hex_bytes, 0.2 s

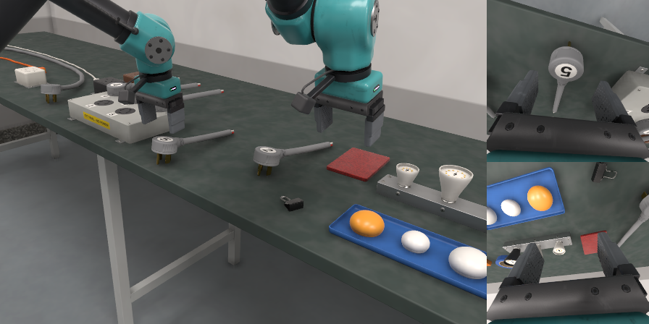R 185 252 682, 17 97 19, -75 0 66, 80. L -172 332 912, 6 99 9, -79 0 61, 80. Camera 432, 1 43 91, 100 -3 0

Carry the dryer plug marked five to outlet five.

8017FE80080080080126880B7F18027F480380225D
